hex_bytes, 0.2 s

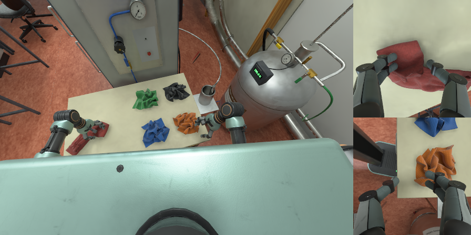R 138 668 220, -42 90 -7, -32 -7 95, 55, tips 0 -36 145, 12 35 147, -12 36 147. L -509 750 230, 0 100 0, -47 0 -88, 62, tips 0 40 145, 12 -39 146, -12 -39 146. Base. Head -4 66. Camera 1560, 0 91 41, 100 0 0

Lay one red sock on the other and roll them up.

80080080080080080090A8008008008008008008008008007F480380985F80080081C800800800800800800800800800800800800800800
